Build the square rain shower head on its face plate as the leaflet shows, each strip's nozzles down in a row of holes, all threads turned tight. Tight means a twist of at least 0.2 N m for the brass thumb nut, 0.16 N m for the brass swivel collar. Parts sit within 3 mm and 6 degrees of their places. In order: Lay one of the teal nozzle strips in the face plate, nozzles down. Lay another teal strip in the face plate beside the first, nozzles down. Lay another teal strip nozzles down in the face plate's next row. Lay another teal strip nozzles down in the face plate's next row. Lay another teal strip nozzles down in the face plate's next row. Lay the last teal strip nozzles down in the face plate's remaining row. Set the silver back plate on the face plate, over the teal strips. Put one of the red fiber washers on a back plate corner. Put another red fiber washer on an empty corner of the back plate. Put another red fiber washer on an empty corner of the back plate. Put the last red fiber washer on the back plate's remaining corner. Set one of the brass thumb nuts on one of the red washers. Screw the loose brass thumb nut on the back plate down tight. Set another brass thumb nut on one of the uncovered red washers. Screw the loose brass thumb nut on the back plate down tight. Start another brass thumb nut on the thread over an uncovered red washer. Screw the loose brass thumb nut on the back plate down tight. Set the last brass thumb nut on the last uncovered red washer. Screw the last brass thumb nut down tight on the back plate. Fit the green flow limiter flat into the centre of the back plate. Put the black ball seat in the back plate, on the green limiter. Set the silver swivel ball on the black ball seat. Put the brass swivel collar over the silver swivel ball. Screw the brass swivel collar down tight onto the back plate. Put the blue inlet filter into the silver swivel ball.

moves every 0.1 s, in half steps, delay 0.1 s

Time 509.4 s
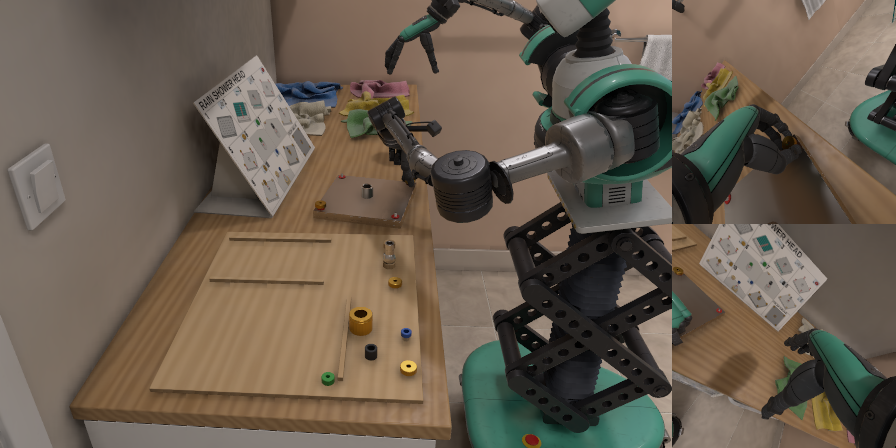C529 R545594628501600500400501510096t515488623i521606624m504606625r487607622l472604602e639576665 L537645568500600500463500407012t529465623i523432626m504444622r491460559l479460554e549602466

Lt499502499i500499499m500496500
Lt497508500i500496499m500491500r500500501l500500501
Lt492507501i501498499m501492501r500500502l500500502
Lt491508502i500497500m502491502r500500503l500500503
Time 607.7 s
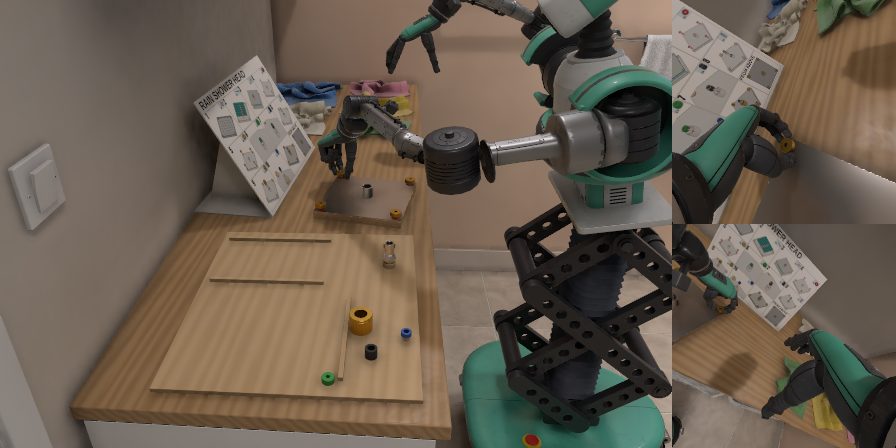C529 R546594627501600500400501510096t515488623i521606624m504606625r487607622l472604602e639576664 L497645579500600499569499427024t515472624i524433625m507433626r491459558l478459552e546599483

L501498503500396500500i499501500m500500499
L499498502500392500500
L500500500497390501500t500497500i500503500m500504500r499500508l501502507e510482588
L502502501497390501500t500495499i500502500m500502500r499500507e519470605
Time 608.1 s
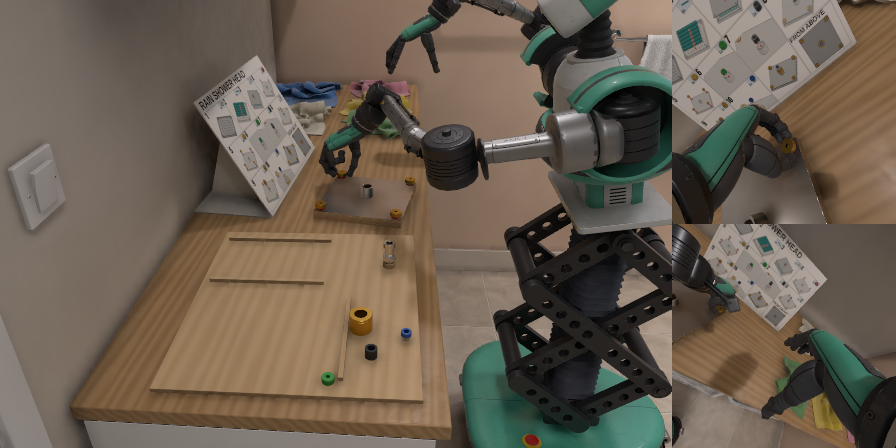C529 R546594627501600500400501510096t515488623i521606624m504606625r487607622l472604602e639576665 L497645579501600501600499498023t515472624i524434625m507434625r491460560l479460554e548598496

L501498503497416501500t501481494i499509497m499508497r499499503l500501503
L502496501498498499500t504469487i498515495m499513494r500500498l500499498
L499500497498574499500t505468486i498515495m499513494r500500497e479500427
L499498495500606500500t504471488r500500497l501499498
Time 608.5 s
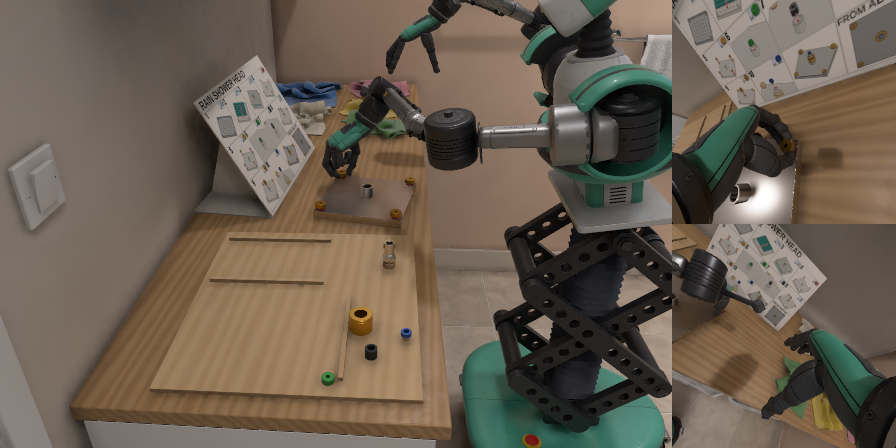C529 R546594628501600499400501510096t515488623i521606624m504606625r487607622l472604602e639576665 L497645580500600500600500507016t515468623i524437625m506437624r490460563l479460556e548595499

L500498496500610500500t503472489i498513496m500511496r500500497l501499498
L501500498500608500500t502475491i498513496m500509497l500500498e494502429
L500500500501606498500t501481493i498510497m500507497r500500497l500500498
L500498500503598499500t500485495i498508498m500506498l500500498e499498471
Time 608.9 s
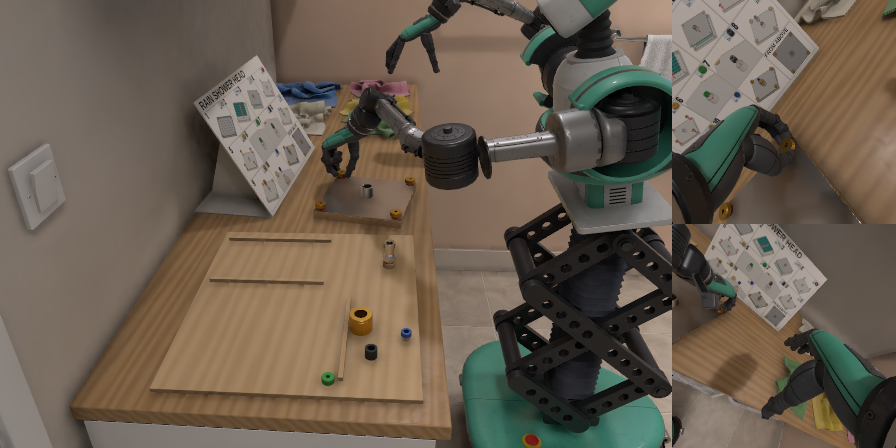C529 R546594628500600500400501510096t515488623i521606624m504606625r487607622l472604602e639576664 L497645579500600499574499433016t516467624i524436625m506437624r490460559l479460554e546596484

L500500500503592499500t500489496i499506498m500504498e499498495
L500498500501588498500t500495498i500503499m500502499
L499498502501588498500t501500500i500501500m500501500r500500501l500500501
L499498502503572499500t500501500i500499500m500499500
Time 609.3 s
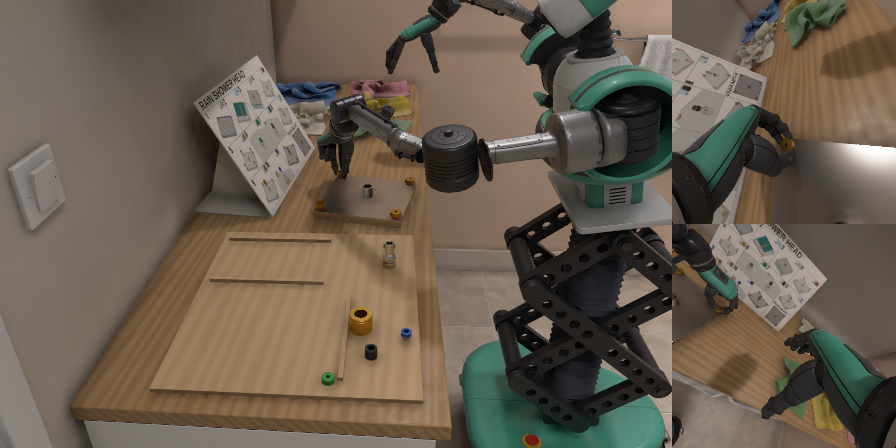C529 R546594628501600500400501510096t515488623i521606624m504606625r487607622l472604602e639576665 L497645579500600499515499401018t516468624i524435625m506436624r490460558l479459553e546598487

L502498501502508501500t500501500i500499500
L503500499500444500500t500501500i500498500m500498500e494486456
L504500498500418500500m500498500
L503500499500416500500t500501500i500499500e498492473
